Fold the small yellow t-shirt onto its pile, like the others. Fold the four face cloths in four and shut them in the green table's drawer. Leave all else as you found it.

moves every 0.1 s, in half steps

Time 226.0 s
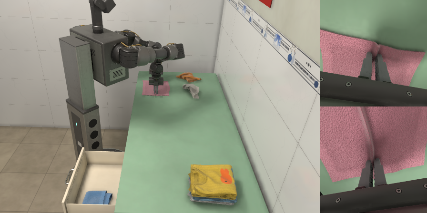C532 R500764718500600500600500502005e532663678 L500764765501600500600499501009e444670763

hold
hold
hold
hold
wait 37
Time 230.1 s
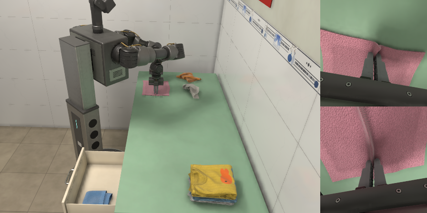C532 R500764718500600500600500502005e532663678 L500764765501600500600499501004e444670763

R503492500 L501490501
R503478500e504478499 L501476501
R501466499e504466501 L500464503
R500460497e504464501 L500460500
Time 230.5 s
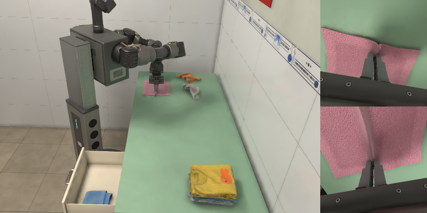C532 R500761719500600500600500502005e532660678 L500761766501600500600499501004e443668765

R504452496500500497500e508462494 L504452496
R513442493499500496500 L513442493500498497500e500452508
R518438490499500493500 L517438491500500494500e499444513
R520440489499500493500 L517438491500500492500e496446518
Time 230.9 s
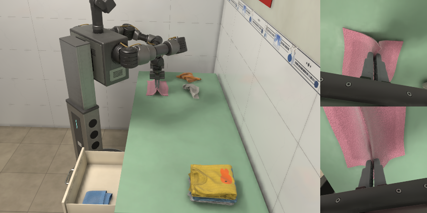C532 R503749717503600500600497502005e534652677 L502749764503600500600497501004e443660767

R517440489499500493500 L517440491500500492500e497452514
R517440489499500493500 L518442490500500492500e497452508
R523452486500500489500 L521454487499500490500e496460507
R530466482500500486500 L528466483499500487500e493476504
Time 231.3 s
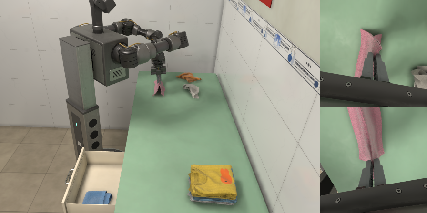C532 R507739715509600500600491502005e535643675 L506739762509600500600491501004e442651769

R532478479499500484500e496462499 L531476480500500486500
R531480480499500484500e493456501 L532478482501500484500
R521486487e490462504 L521484490500500489500
Re494482503
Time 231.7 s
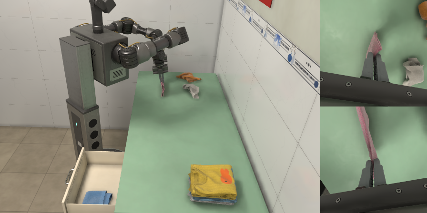C532 R511736712517599500599483502005e535636675 L511736759517599500599483501004e442649769

hold
hold
hold
L500500500
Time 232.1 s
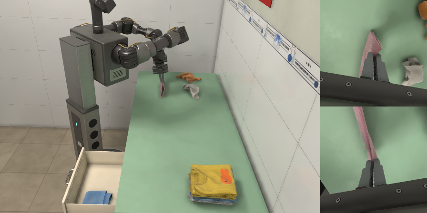C532 R512736712517599500599483502005e534635675 L511736759517599499598483501004e442649770

hold
L500500500
hold
hold
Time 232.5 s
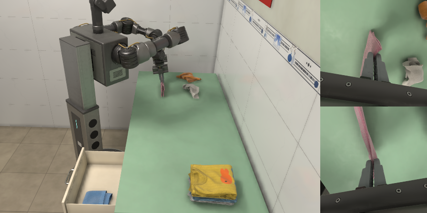C532 R512736712517599500599483502005e534635675 L511736759517599500599483501004e442649770

hold
hold
hold
hold
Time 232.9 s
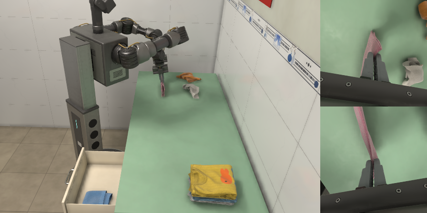C532 R512736712517599500599483502005e534635675 L511736759517599500599483501004e442649770

hold
hold
hold
hold
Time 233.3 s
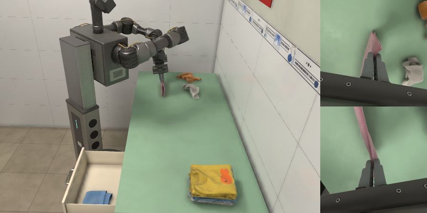C532 R512736712517599500599483502005e534635675 L511736759517599500599483501004e442649770

hold
hold
hold
hold
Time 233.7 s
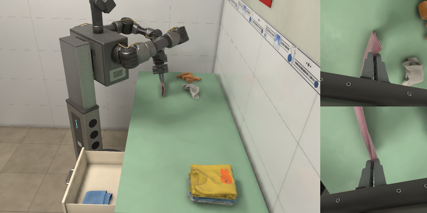C532 R512736712517599500599483502005e534635675 L511736759517599500599483501004e442649770

hold
hold
hold
hold
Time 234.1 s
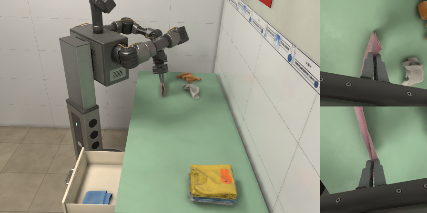C532 R512736712517599500599483502005e534635675 L511736759517599500599483501004e442649770

hold
hold
hold
R487508496500500494500 L487510496500500494500
R475518492500500489500 L476518493501500490500
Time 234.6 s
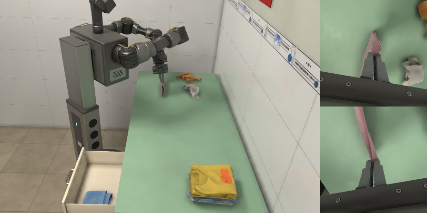C532 R511736712518598500598482502005e534635675 L511736759518598500598482501004e441650770

R466524489500500486500 L466526492500500486500
R462524490500500486500 L463524492500500486500
R460528489500500489500e456514547 L459528490499500487500
R458534489499500490500e444506554 L458532489500500489500
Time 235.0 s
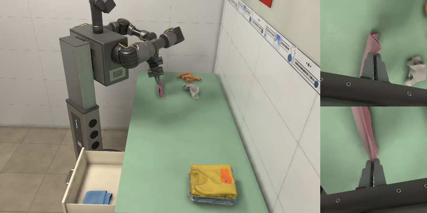C532 R504741710526597500597474502005e527639683 L504741757526597500597474501004e432654779

R455536489500500492500 L455536489500500492500
R453534490500500492500 L453536490500500492500
R452534492500500492500 L453534493
R455536492 L453536493500500494500
